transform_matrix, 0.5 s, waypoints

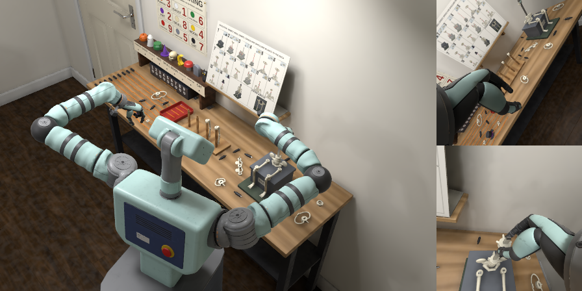R 616 -142 246, 28 25 -93, 66 -75 -1, 11, tips 13 22 104, 13 54 105, 6 38 54. L 404 426 249, 0 -1 -100, -82 57 0, 14, tips 13 -21 105, 13 -58 106, 6 -37 62. Base. Camera -630 -553 1409, 64 36 -68, 50 -87 1
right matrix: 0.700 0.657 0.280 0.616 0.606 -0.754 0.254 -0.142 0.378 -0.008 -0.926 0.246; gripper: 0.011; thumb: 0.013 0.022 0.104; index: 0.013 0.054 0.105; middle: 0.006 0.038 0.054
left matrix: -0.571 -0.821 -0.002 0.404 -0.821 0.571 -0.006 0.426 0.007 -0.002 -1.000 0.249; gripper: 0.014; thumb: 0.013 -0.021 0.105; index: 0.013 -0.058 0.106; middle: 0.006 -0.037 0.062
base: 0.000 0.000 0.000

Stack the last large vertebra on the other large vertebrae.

right matrix: 0.700 0.657 0.280 0.615 0.606 -0.754 0.254 -0.142 0.378 -0.008 -0.926 0.189; gripper: 0.000; thumb: 0.013 0.029 0.103; index: 0.014 0.046 0.103
left matrix: -0.571 -0.821 -0.002 0.404 -0.821 0.571 -0.005 0.426 0.006 -0.001 -1.000 0.249; middle: 0.006 -0.037 0.063
